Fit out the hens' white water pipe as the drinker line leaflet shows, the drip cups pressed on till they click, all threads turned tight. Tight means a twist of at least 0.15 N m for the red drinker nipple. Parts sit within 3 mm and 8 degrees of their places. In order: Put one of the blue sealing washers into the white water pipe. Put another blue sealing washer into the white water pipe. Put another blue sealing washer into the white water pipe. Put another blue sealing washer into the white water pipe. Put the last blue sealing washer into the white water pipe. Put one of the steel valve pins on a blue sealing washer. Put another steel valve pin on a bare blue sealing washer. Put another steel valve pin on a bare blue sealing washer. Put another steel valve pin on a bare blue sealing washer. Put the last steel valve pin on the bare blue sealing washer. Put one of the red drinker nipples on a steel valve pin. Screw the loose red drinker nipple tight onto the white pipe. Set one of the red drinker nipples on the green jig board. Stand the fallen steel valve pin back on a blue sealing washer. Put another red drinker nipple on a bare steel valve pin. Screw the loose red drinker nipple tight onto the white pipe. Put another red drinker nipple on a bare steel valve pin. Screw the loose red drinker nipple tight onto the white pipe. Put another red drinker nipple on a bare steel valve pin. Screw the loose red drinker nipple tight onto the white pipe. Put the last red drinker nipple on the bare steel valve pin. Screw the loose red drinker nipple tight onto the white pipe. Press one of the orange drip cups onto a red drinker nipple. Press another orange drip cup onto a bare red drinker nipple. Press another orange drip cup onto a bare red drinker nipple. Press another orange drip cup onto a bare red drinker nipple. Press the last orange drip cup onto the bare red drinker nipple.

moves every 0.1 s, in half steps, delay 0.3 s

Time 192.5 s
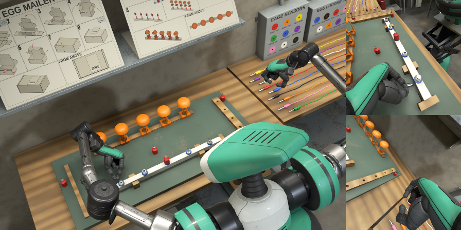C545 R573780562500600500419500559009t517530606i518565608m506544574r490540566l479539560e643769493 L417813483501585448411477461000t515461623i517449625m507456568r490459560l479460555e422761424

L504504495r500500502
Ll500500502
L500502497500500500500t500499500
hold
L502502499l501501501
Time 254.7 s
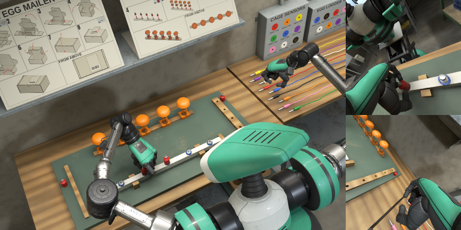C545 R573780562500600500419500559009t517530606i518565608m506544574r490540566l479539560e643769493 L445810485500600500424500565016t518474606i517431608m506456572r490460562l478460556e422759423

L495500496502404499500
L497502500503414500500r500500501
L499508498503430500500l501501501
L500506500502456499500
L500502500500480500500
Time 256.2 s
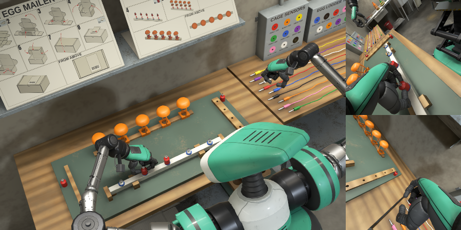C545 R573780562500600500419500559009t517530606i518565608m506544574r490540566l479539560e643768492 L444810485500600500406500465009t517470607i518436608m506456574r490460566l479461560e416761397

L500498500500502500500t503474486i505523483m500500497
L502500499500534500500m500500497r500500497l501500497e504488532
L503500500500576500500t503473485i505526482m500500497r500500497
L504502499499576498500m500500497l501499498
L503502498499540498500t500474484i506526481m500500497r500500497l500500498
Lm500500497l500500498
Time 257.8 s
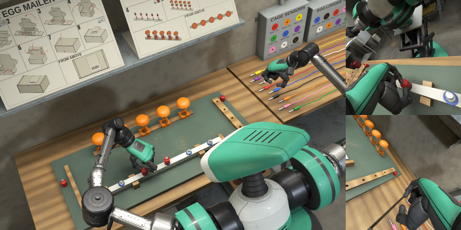C545 R573780563500600499419500559009t517530606i518565608m506544574r490540566l479539560e643768492 L445809486500600500407500537006t523467606i518437609m507455563r490459557l478459551e420759416

Lt500501500i500501500r501501500
Li500499500
Lt500502500i500498500
Lt500502500i500497500
Lt500503500i500497500
Lt498507500i499494499m500501504r499500503l500501503
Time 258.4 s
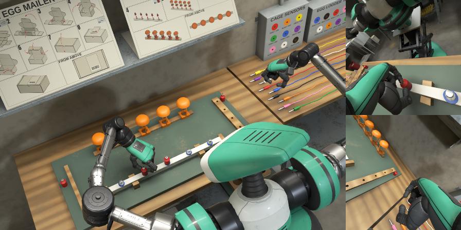C545 R573780563500600500419500559009t517530606i518565608m506544574r490540566l479539560e643768492 L445809486500600500408500538007t522468606i517437609m507455562r491459556l478459551e420759417

Lt496506500i499496499m500501506r499501504
Lt496504500i500498499m500500507r500501507l501502504
Lt497501500m500500506l501501504
L500488500m500500506r500500504l500500503
L500468500l500500503
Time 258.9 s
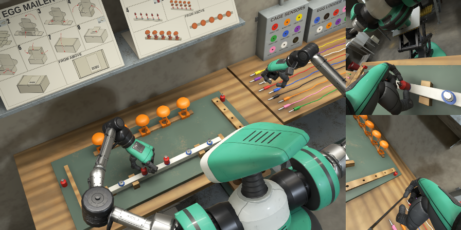C545 R573780562500600500419500559009t517530606i518565608m506544574r490540566l479539560e643768493 L445810485500600500408500538017t520475606i517430608m507456566r490459559l478459553e420759417

L486452498500492500500r500500502e501482492
L459444495500478500500e499480481
L428456494500456500500r500500501l500500501e491492462
L407476492502432499500e485502446
L396498490500414500500e483512433
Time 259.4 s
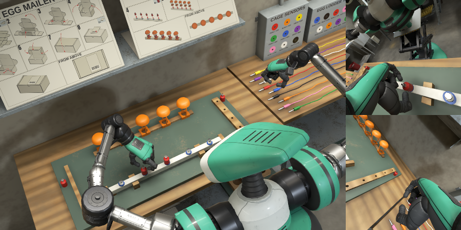C545 R573780562500600500419500559009t517530606i518565608m506544574r490540566l479539560e643768492 L444804486500600500407500537018t517476606i517430608m507456574r490460565l479461558e420757416

L396504490500408500500e485512429
L401506491500406500500e490514430
L407504492501406502500e495514429
L410506492501406502500e497514435
L410506492501406502500e499514438
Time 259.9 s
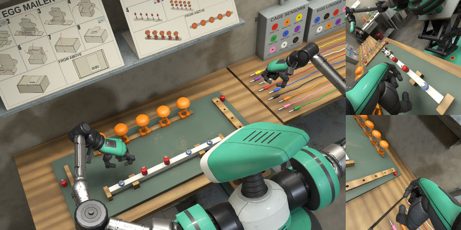C545 R573780562500600500419500559009t517530606i518565608m506544574r490540566l479539560e643768492 L421799484500600500403500477018t517476606i517430608m507456574r490460566l478461559e417758403

L408506493501406502500e502512446
L408504493501406502500e504510455
L408506493501406502500e504508465
L405506493500406503500
L401510494500408503500
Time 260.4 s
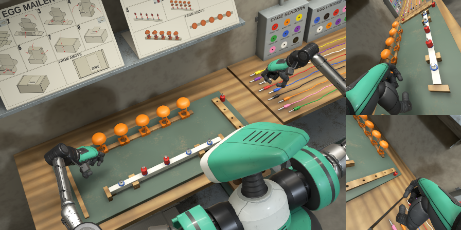C545 R573780562500600500419500559009t517530606i518565608m506544574r490540566l479539560e643768492 L397800482501600500452500412018t517476606i517430608m507456574r490460566l478461559e416761387

L398518493500410503500
L414526494500424503500
L443532497500448503500
L472530499500472503500
L490516500500488503500
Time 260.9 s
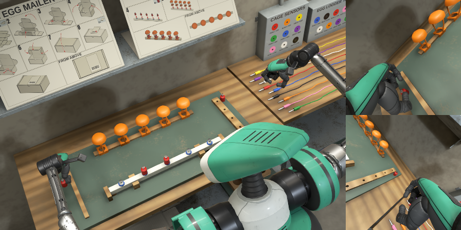C545 R573780562500600500419500559009t517530606i518565608m506544574r490540566l479539560e643769493 L372803480501600500532499405018t517476606i517430608m507456574r490460566l478461559e417762383

hold
hold
L506514505
L509528508i500501500e501498504
L506542508
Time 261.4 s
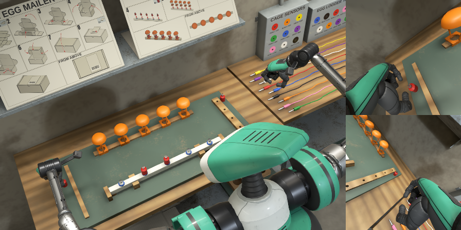C545 R573780562500600500419500559009t517530606i518565608m506544574r490540566l479539560e643769493 L364809480500600500556500417018t517476606i517430608m507456574r490460566l478461559e416762384

L502542503
L502538499
L500522500
hold
L500502500
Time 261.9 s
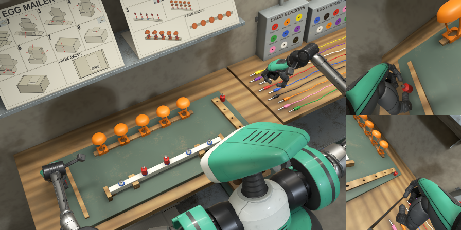C545 R573780562500600500419500559009t517530606i518565608m506544574r490540566l479539560e643768492 L365816481500600500555500417017t517476606i517431608m507456574r490460566l478461559e416763385

hold
hold
Lt500495500i500505500
hold
Li501505500
Lt500498500i501505500
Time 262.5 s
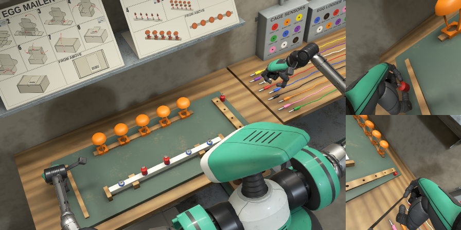C545 R573780562500600500419500559009t517530606i518565608m506544574r490540566l479539560e643768492 L365819481500600500555500417017t517476606i517431608m507456574r490460566l478461559e416764385

Li501505500
Lt500501499i500502499
Lt500497498i500504497m500500498r500499498l501500499
Lt501492497i501506496m500500497r500500497l501500497
L504490499i501507496m500500497
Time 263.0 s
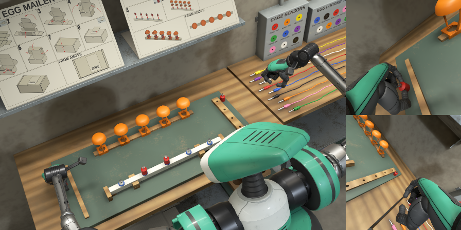C545 R573780562500600500419500559009t517530606i518565608m506544574r490540566l479539560e643768492 L365819481500600500555500417010t517472607i518438608m507456574r490460566l478461559e416764385

L509472498500498500500t501491497i502509496m500500497r500500497
L526458495500482500500i502510496m500500497r500500497l500500498
L556452491500454500500m500500497l500500498
L582454486500428500500m500500497r500500497l500499498
L594460485501412502500
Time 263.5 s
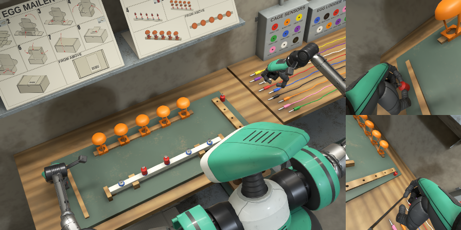C545 R573780562500600500419500559009t517530606i518565608m506544574r490540566l479539560e643768492 L366816481500600500557500418008t518470606i518438608m507456570r490460562l479461556e416763385

L595470487500406503500t500492496m500500497r500499497l500499498
L595476487498404501500e500460554
L592480487499404498500m500500497l500499498e504450569
L592480487499404498500m500499498r499499498l500499498e510446580
L595480487499404498500
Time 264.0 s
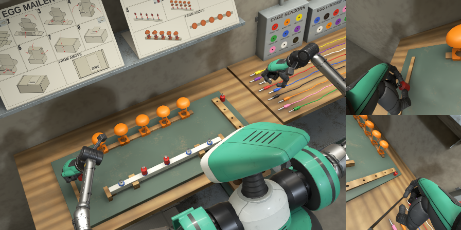C545 R573780562500600500419500559009t517530606i518565608m506544574r490540566l479539560e643768492 L388806477499600501596501472008t518470606i518438608m507456566r491459558l479459553e417761383

L596480486499404498500
L599484486498404497500r500498499e527452580
L604486485498408497500e540432570
L594494485499420498500e539438553
L569512489499442498500e524472539
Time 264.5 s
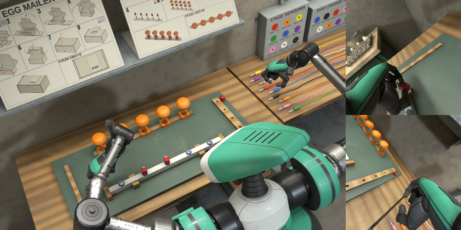C545 R573780562500600500419500559009t517530606i518565608m506544574r490540566l479539560e643768492 L411801474499600501585500553008t518470606i518438608m507455563r490458556l478458551e419750401

L540520493498464497500e508496521
L515516496e502502509
L504504499
hold
hold
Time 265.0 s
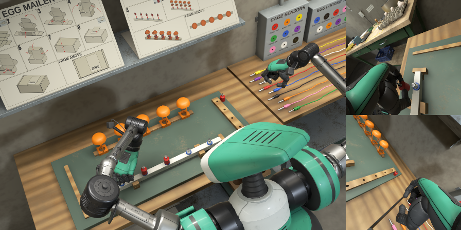C545 R573780562500600500419500559009t517530606i518565608m506544574r490540566l479539560e643768492 L428803471499600500545500589008t518470606i518438608m507455563r490457555l478458551e425740413

hold
L490504503503498508500
L482506506505498514500
L482508506506500515500
L489510506504502512500e512482506
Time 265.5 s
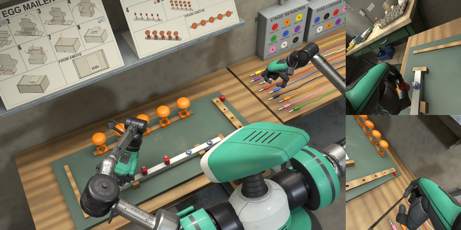C545 R573780562500600500419500559009t517530606i518565608m506544574r490540566l479539560e643768492 L428803471500600500545500589008t518470606i518438608m507455563r490457555l478458551e426740413

L500516507503502510500e539446516
L502514503506500511500e563418518
L500506497e549438509
L498502497502498503500
hold
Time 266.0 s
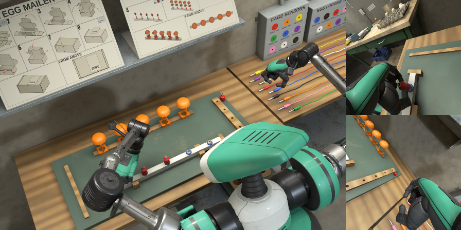C545 R573780562500600500419500559009t517530606i518565608m506544574r490540566l479539560e643768493 L425806473488599504545502589008t518469606i518437608m507455563r490457555l478458551e429735415

L497502500500500500500
hold
L499500498
L496504501498500497500e487516500
L494506502492500486500e476530501
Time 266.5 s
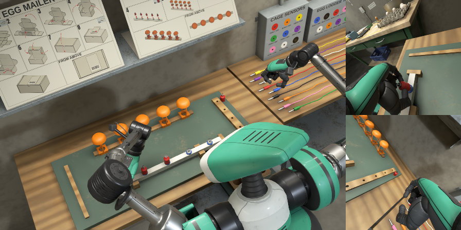C545 R573780562500600499419500559009t517530606i518565608m506544574r490540566l479539560e643768492 L425807472486599505544502590008t518469606i518438608m507455563r490457555l478458551e435727416

L494506502488500477500e471538501
L496504501491500482500
L499506498494500489500e486522501
hold
L500504500
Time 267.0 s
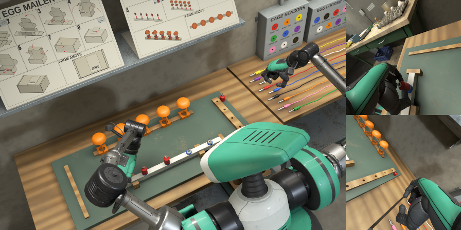C545 R573780562500600500419500559009t517530606i518565608m506544574r490540566l479539560e643768492 L424808472496600500545502590008t518469606i518438608m507455563r490457555l478458551e431732417

hold
hold
hold
L499502498502528499500t500490496i502513493
L499502498503560498500t500490495e479514461
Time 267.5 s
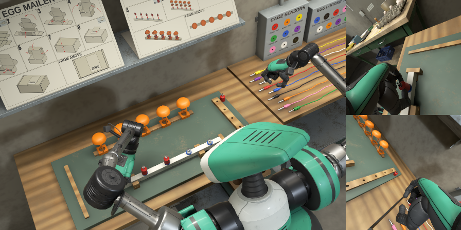C545 R573780562500600500419500559009t517530606i518565608m506544574r490540566l479539560e643768492 L424809472499600498545502589008t518469606i518438608m507455563r490457555l478458551e429735417

L496502498503590498500e462536439
L496502498500608500500t500489495i503514493e453554423
L494502499500618500500e455566409
L494502499500620500500e460578395
L496504501500620500500e468594387
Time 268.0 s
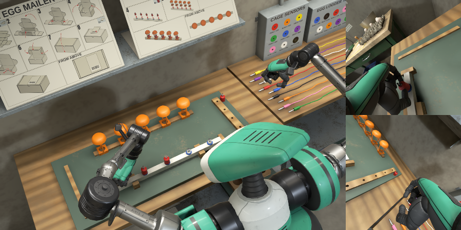C545 R573780562500600500419500559009t517530606i518565608m506544574r490540566l479539560e643768492 L424809472501600500580500560008t518470606i518438608m507455563r490457555l478458551e426738410

L494504502498620501500
L494504502498622501500
L496504501500622500500
L497506502500618500500
L498506501500614500500
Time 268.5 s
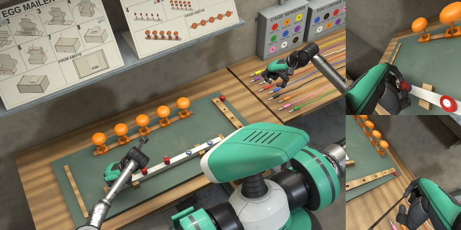C545 R573780562500600500419500559009t517530606i518565608m506544574r490540566l479539560e643769493 L423809472500600499592499460008t518470606i519438608m507455563r490457555l478458551e417758385

L498506501499612498500
L498506501499610498500
L501506502500610497500
L501506502500610497500
L501506502499614498500
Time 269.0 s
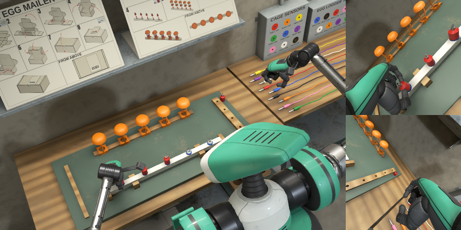C545 R573780562500600500419500559009t517530606i518565608m506544574r490540566l479539560e643769493 L423809473500600499514499401008t518470607i519438608m507455563r490457555l478458551e420772366

L503506500500618500500e482460576
L503504500500620500500
L504504499499622498500e489462606
L504504499499622498500
L504504499497622500500e504474609
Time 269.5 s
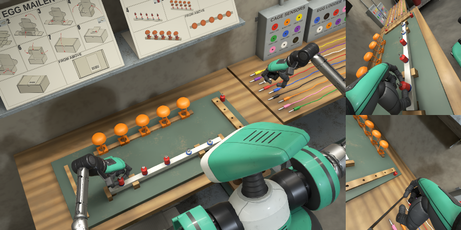C545 R573780563500600500419500559009t517530606i518565608m506544574r490540566l479539560e643768492 L423809474499600500425499434008t518470607i519438608m507455563r490457555l478458551e417766377

L503504498497622500500
L503502498497622500500e519474596
L503502498497612500500
L502502499498594501500
L500502497498568501500
